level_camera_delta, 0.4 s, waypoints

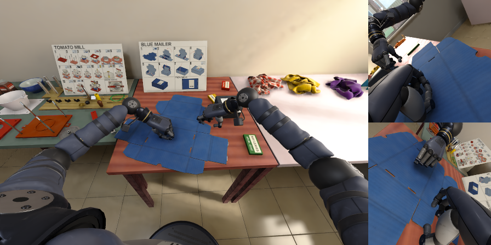R 118 484 439, -3 99 11, -96 -6 26, 24, tips 16 19 106, 16 74 107, 6 43 74, -10 40 66, -22 39 60. L -79 525 388, 23 97 -5, -94 24 25, 0, tips 17 -41 104, 19 -52 108, 6 -44 68, -10 -41 61, -21 -41 55. Base. Camera 524, 0 73 69, 100 0 0

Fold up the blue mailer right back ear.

R500519503500500500501t500500500i500500500m500500500r500500500l501500500 L500516499498501498500t500501501i501502499m500500500r500500500l500500500 B500500500
